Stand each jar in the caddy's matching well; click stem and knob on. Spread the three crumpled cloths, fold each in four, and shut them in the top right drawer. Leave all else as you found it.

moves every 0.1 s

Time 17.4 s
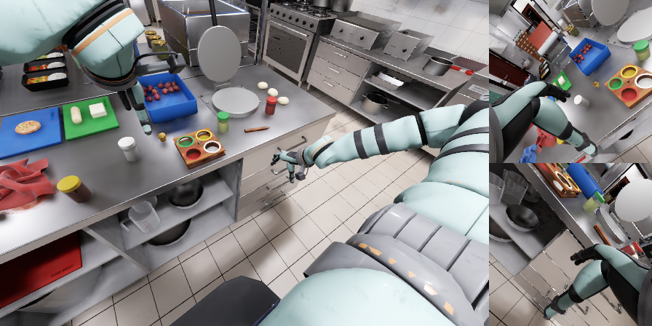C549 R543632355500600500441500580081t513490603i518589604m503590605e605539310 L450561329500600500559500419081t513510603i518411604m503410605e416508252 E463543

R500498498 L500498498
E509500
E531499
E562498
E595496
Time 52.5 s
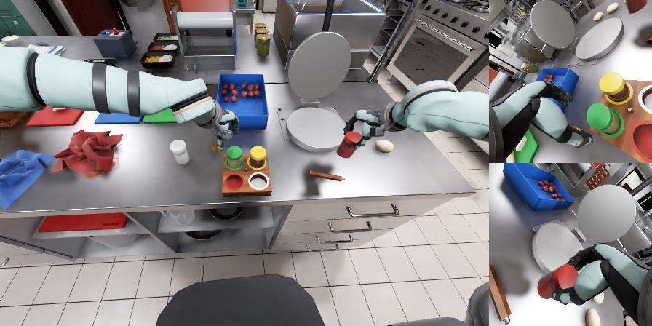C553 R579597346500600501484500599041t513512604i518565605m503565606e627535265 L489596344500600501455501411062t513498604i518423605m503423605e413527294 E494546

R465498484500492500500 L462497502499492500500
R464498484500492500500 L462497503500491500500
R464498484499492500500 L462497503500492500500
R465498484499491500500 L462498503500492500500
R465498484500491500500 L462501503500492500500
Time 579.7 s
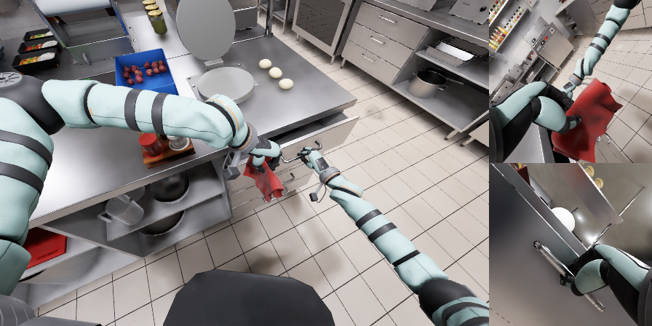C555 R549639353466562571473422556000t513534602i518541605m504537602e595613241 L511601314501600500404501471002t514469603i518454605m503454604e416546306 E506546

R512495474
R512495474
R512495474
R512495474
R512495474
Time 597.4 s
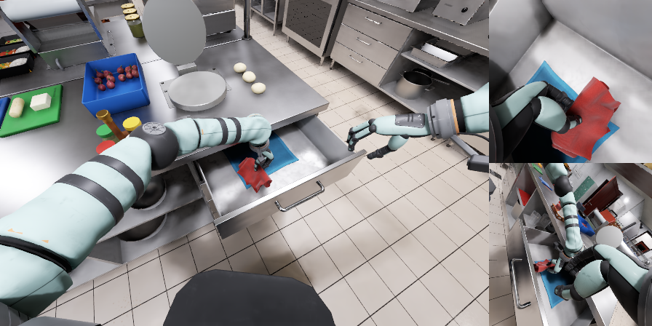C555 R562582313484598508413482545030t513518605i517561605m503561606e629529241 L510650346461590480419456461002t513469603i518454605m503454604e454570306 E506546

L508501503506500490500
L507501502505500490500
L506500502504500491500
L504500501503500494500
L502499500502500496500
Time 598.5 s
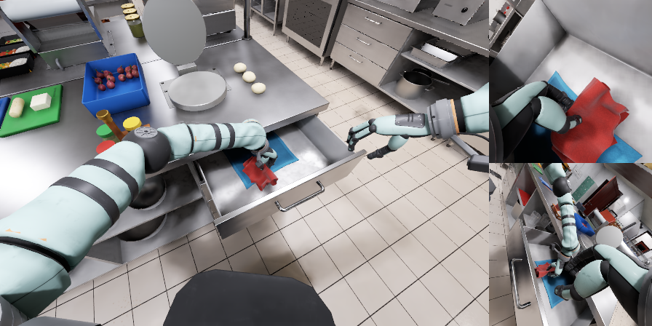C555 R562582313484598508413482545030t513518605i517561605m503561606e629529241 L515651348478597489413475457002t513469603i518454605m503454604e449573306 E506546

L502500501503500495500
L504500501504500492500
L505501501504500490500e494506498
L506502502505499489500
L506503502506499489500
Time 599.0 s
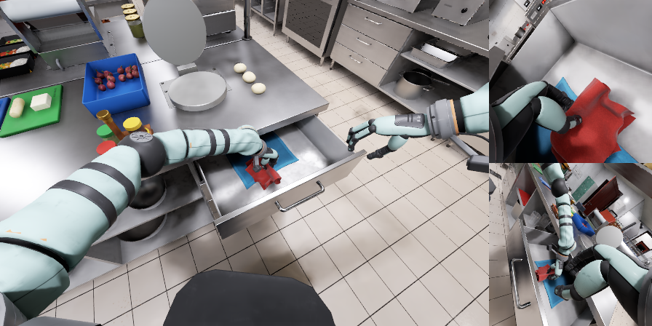C555 R562582313484598508413482545030t513518605i517561605m503561606e629529241 L519653350494600497411494455002t513469603i518454605m503454604e446575306 E506546

L504503501506500489500
L501503499506500488500
L498505497505500489500
L497506497502500495500
L498504497499500501500
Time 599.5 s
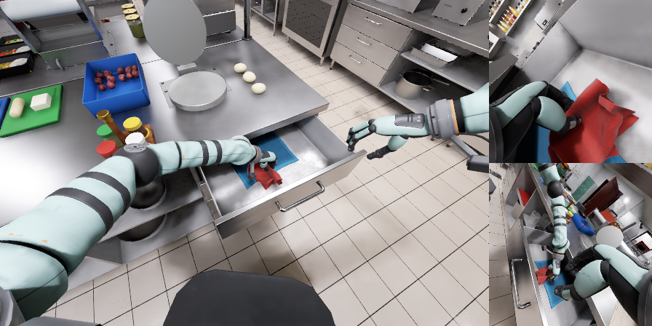C555 R562582313484598508413482545030t513518605i517561605m503561606e629529241 L520656350509600504411510455002t513469603i518454605m503454604e441581303 E506546

L499502497498500504500
L499501498499500503500
L499500499499500502500
hold
hold
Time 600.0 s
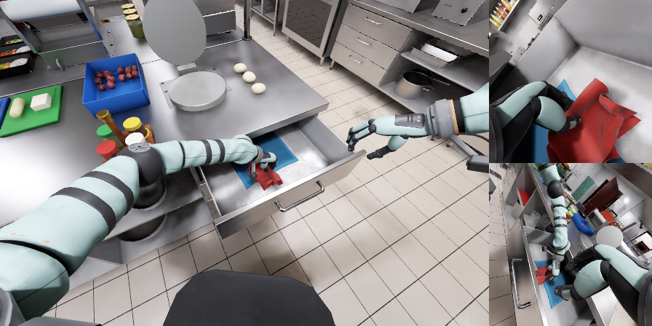C555 R562582313484598508413482545030t513518605i517561605m503561606e629529241 L520657350505600502411505455002t513469603i518454605m503454604e443581303 E506546

hold
hold
L499499498500500501500
L499500498499500503500
L499501498499500503500
L500502498
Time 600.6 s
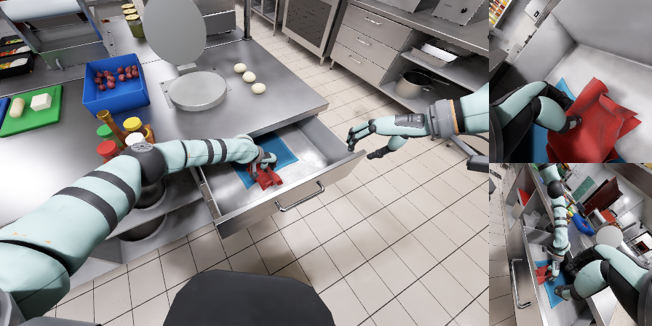C555 R562582313484598508413482545030t513518605i517561605m503561606e629529241 L520658350502600501411502455002t513469603i518454605m503454604e444581304 E506546

L500502499
L499502499
L499502499
L499503498
L499504498
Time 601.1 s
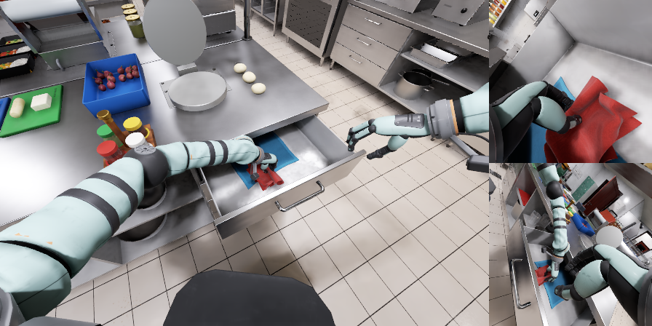C555 R562582313484598508413482545030t513518605i517561605m503561606e629529241 L520660350501600501411502455002t513468603i519453605m503454604e445582303 E506546

L499498499
hold
hold
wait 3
Lt501487496
L499499498t500496498i499501499m500497500
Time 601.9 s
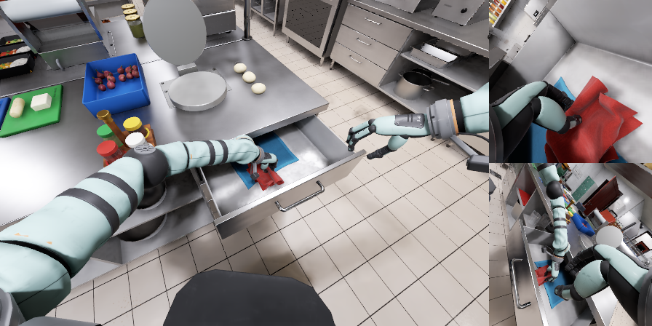C555 R562582313484598508413482545030t513518605i517561605m503561606e629529241 L520659350501600501411502455002t513469603i519454605m503454604e445582303 E506546

Lt499512501i499486501m500484501
Lt499524501i499476501m500475501
Lt500526501i500475500m500478500
Lt500523499i500485499m500483499
Lt500516499m500493500
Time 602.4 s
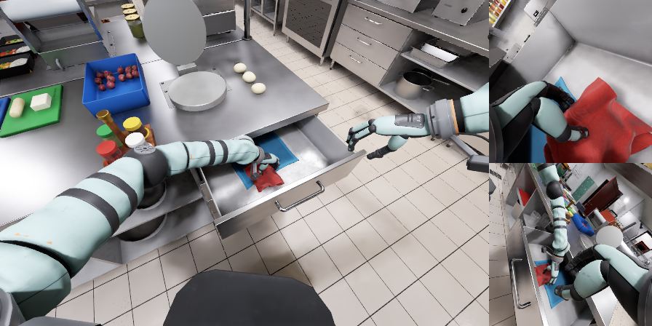C555 R562582313484598508413482545030t513518605i517561605m503561606e629529241 L520659350501600501411502455047t513490605i518430606m503430605e445582303 E506546

Lt500511499i500499500m500499500
Lt500503500
Lt500493501i500505500
L499499498t500484501i500509500m500503500
Lt501479500i500512500m500505500
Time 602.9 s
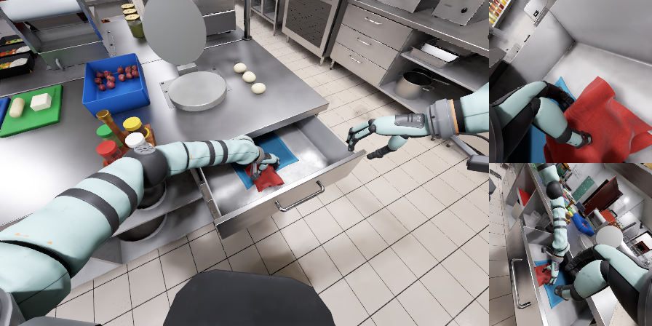C555 R562582313484598508413482545030t513518605i517561605m503561606e629529241 L520660350501600501411502455053t513495605i518431605m503427605e445582303 E506546

L499499499t501482499i500510499m500506500
L499499499t501489499i500507499m500506500
Lt500495499i500505499m500507500
L499499498t500499500m500506500
Li500502500
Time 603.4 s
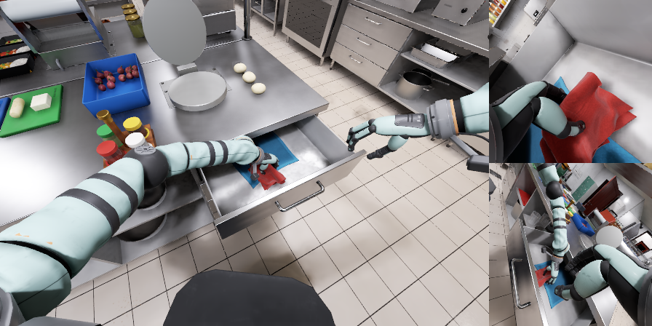C555 R562582313484598508413482545030t513518605i517561605m503561606e629529241 L520660350501600501411502455027t513479604i518442604m503437605e445582303 E506546

L499500499t500501500m500503500
hold
Lm500502500
Li500500501
Lt499502501
hold
Lt499501501i500501500
Lm500501500
Li500501500
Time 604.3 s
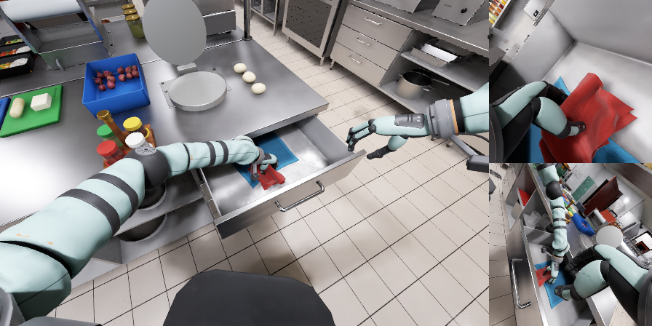C555 R562582313484598508413482545030t513518605i517561605m503561606e629529241 L520660350501600501411502455025t513480604i518444605m503441605e446583303 E506546

Lt499500500
Li500501500m500501500
hold
Li500501500m500501500
Lt499500500
Lt500504500i500496500m500497500
Lt500511501i500488501m500489501
Lt500515500i500483500m500485500
Lt500515500i500484500
Lt500513499i500488498m500492499
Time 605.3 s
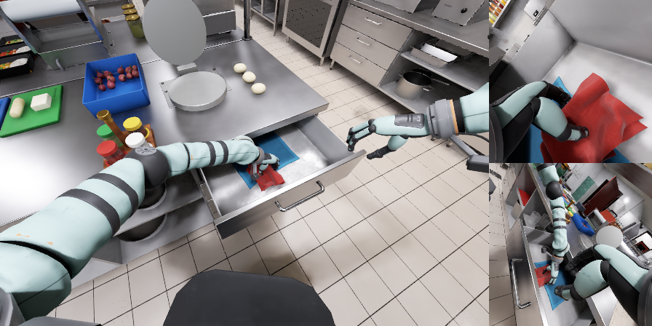C555 R562582313484598508413482545030t513518605i517561605m503561606e629529241 L520660350501600501411502455046t513489605i518431606m503430606e446583303 E506546

L499499498500500500500t500510499i500495499m500497500
Lt500507499i500500499
Li500502500
Lt500502500i500502501
hold
Lt500499501
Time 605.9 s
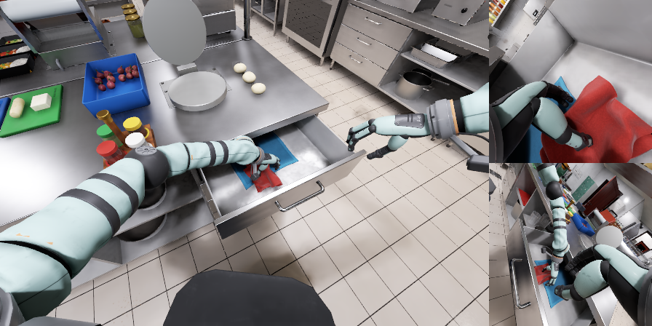C555 R562582313484598508413482545030t513518605i517561605m503561606e629529241 L520660350501600501411501455062t512500604i518425606m503425605e446582303 E506546

hold
L498498499t501498501
Lt501497500
hold
Lt500497500
hold
Lt500497500
hold
hold
Lt499498500
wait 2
L499496498
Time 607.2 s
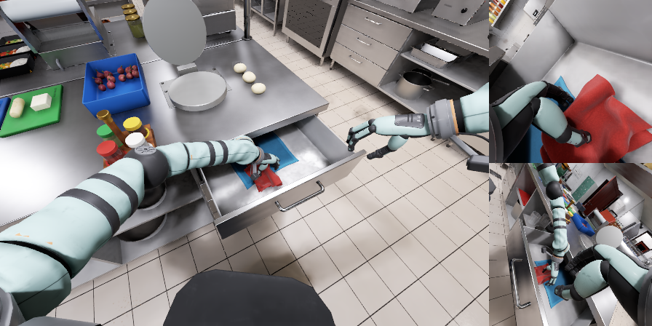C555 R562582313484598508413482545030t513518605i517561605m503561606e629529241 L520660350501600501411501455058t513496604i518426606m503425605e446582303 E506546

L500493498
L500488499
L498483499t500501500
L498479497499500502500
L497477496498500504500
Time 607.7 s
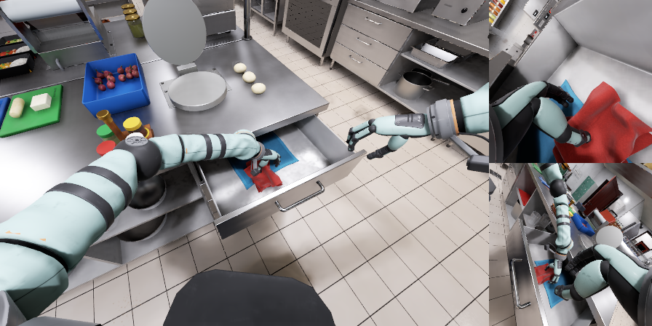C555 R562582313484598508413482545030t513518605i517561605m503561606e629529241 L520652350499600500411499455058t512496604i518426606m503425605e443578305 E506546

L494478495496500507500
L492479493495500510500
L492479492494500511500
L492479492494500512500
L491480492494500513500
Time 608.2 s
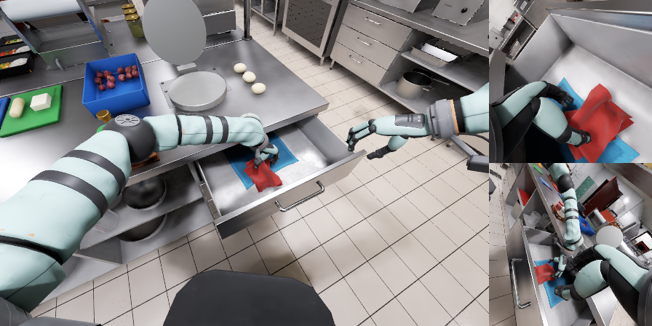C555 R562582313484598508413482545030t513518605i517561605m503561606e629529241 L516643347482598491412480456058t512496604i518426606m503425605e443567309 E506546

L491481492493500512500
L492482493494500511500
L493484494495501510500
L495489495496500507500
L497493497498500504500
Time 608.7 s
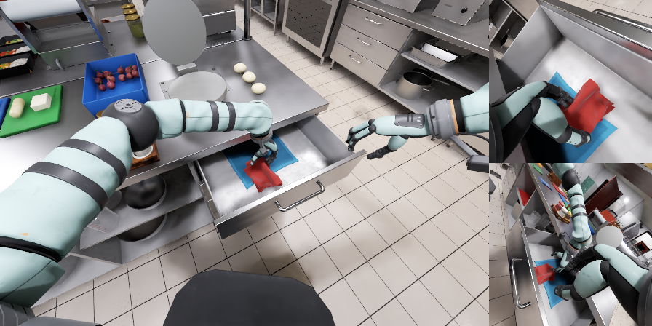C555 R562582313484598508413482545030t513518605i517561605m503561606e629529241 L512635343464591482418459459058t512496604i518426606m503425605e447560310 E506546

L498496498
hold
hold
L499498499
L499497499t500497500i500501500m500503500
L498494498t500496500i500503500m500504500
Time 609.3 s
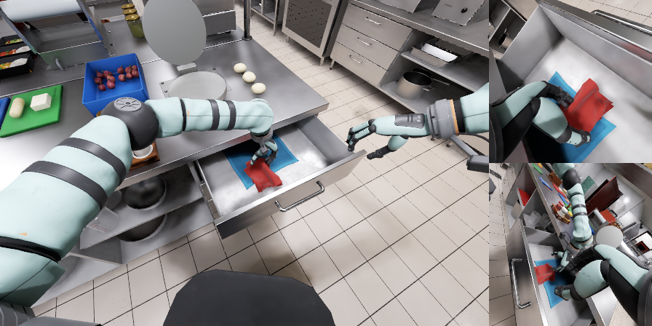C555 R562582313484598508413482545030t513518605i517561605m503561606e629529241 L511633343462591482419458460056t512495604i518426606m503426605e447559310 E506546

L496490497500501499500
L494483495501501497500i500499500m500501500e487487502
L491475494502502496500t501493500i500503500m500502500
L489468492502503495500t500499500i500500499m500501500
L488465492502503494500t501493500i500505500m500503500
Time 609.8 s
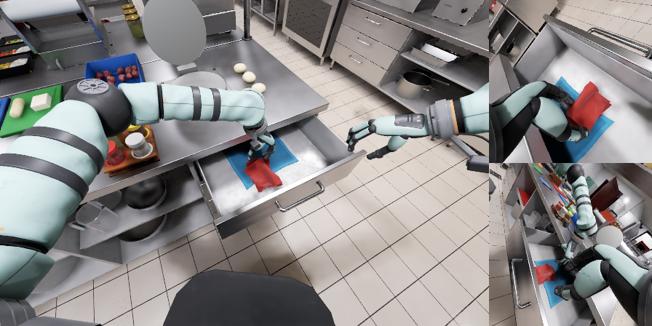C555 R562582313484598508413482545030t513518605i517561605m503561606e629529241 L508622340468594486414465462047t513489604i518429605m503430605e438551311 E506546

L486464491502503494500t500503500i500501500m501500500
L485465491502503494500m500499500
L482467490502504494500i500499500m500499500
L479468489502504494500
L475471489501504494500
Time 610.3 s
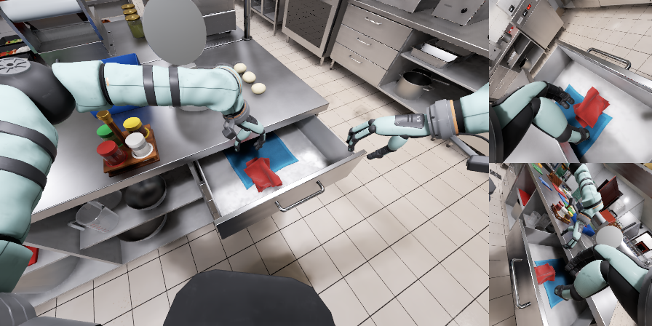C555 R562582313484598508413482545030t513518605i517561605m503561606e629529241 L499604335479597492409477466049t513492604i518430605m503430605e420542309 E506546

L472474488501504494500
L471477487501504494500
L470478488501504495500
L469478488501504495500
L469478487501504494500
